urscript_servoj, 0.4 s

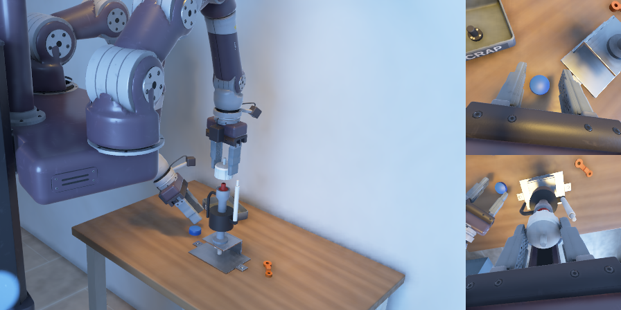R joints -28 50 11 96 0 23 -162, 433 10 267, 1 0 -100, 18 -98 0, 47. L joints 11 76 44 66 134 46 -6, 450 149 63, 51 -42 -75, -63 -78 1, 48. Torso joints 912. Base. Camera -337 -982 803, 58 72 -37, 79 -60 6
servoj([-0.4902, 0.8713, 0.1861, 1.6700, -0.0019, 0.4026, -2.8332]) # right
rq_move(128) # right
servoj([0.1931, 1.3288, 0.7688, 1.1554, 2.3472, 0.8052, -0.1122]) # left
rq_move(124) # left
set_torso([0.912])
set_base([0.000, 0.000, 0.0000])

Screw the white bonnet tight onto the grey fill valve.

servoj([-0.4919, 0.9168, 0.1962, 1.6398, -0.0019, 0.3774, -2.8313]) # right
rq_move(155) # right
servoj([0.1923, 1.3287, 0.7686, 1.1550, 2.3479, 0.8043, -0.1122]) # left
